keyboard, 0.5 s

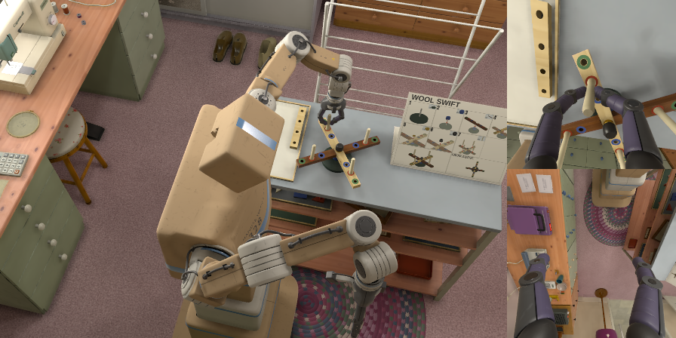R 245 1239 416, 3 100 -1, 23 0 97, 126, tips 0 -74 146, 0 74 147. L 293 1687 1285, -3 100 0, 100 3 -1, 6, tips 0 10 145, 0 -12 146. Base. Camera 1793, 0 84 54, 100 0 0

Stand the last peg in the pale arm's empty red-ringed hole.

L> r2 s1 x6
